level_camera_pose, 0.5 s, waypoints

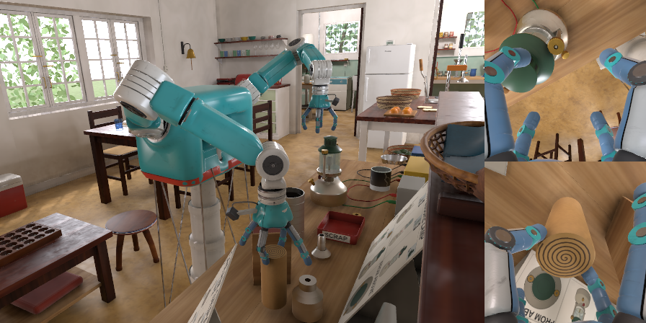R 53 416 659, 1 100 -1, 55 0 84, 54, tips 0 -33 123, 82 0 119, 0 34 123, -82 0 119. L 284 265 1272, 0 100 0, -31 0 -95, 89, tips 0 51 123, 51 0 123, 0 -51 123, -51 0 123. Base. Camera 587, -1 29 96, 100 4 0
R513604415501600499555500584054t500500500i500500500m500500500r500500500 L571566568500600500469500405089t500500500i500500500m500500500r500500500 B500500500

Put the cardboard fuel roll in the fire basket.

R514574417501600500555500584039t500507498i498500501m500489497r502500501 L571566568500600500470500405089 B501500501
